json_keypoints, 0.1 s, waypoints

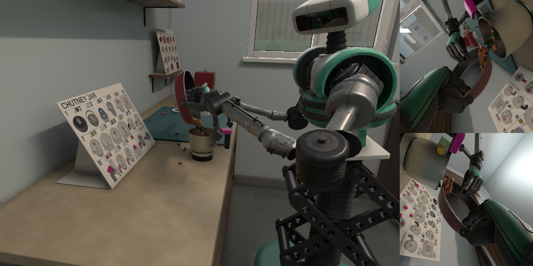R 539 -140 992, 94 34 3, -33 87 36, 0, tips 15 41 124, 21 52 126, 4 52 125, -13 55 121, -27 53 108. L 547 63 1031, 93 -35 -12, 35 93 4, 0, tips 16 -41 124, 22 -52 126, 3 -52 125, -11 -53 120, -27 -58 109. Base. Camera 333 1004 1244, 16 -94 -32, -98 -17 3
{"right": {"points": [426.6, -181.4, 987.7, 542.5, -149.0, 988.2, 535.9, -131.5, 995.5], "thumb": [15.4, 40.9, 124.2], "index": [21.2, 52.5, 125.8], "middle": [4.1, 52.3, 125.3], "ring": [-13.1, 55.1, 121.4], "little": [-26.9, 52.8, 108.2]}, "left": {"points": [435.4, 105.1, 1044.8, 550.7, 72.8, 1031.3, 543.6, 54.1, 1030.5], "thumb": [16.1, -40.6, 123.7], "index": [22.1, -52.4, 126.3], "middle": [2.5, -52.3, 125.2], "ring": [-11.5, -53.1, 120.1], "little": [-26.9, -57.6, 108.6]}, "base": [0.0, 0.0, 0.000]}

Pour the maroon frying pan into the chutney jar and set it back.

{"right": {"points": [404.5, -180.1, 988.7, 520.6, -148.0, 990.1, 513.9, -130.6, 997.4], "thumb": [19.6, 79.3, 101.5], "index": [19.2, 30.9, 114.8], "middle": [4.7, 42.9, 120.2], "ring": [-12.6, 51.3, 119.7]}, "left": {"points": [413.5, 104.8, 1046.6, 529.0, 73.1, 1034.2, 521.6, 53.5, 1033.3], "thumb": [19.8, -76.7, 103.6], "index": [19.1, -33.3, 118.0], "middle": [3.8, -45.1, 121.3], "ring": [-10.7, -49.3, 118.1], "little": [-26.9, -58.0, 108.6]}, "base": [1.4, -0.1, 0.000]}
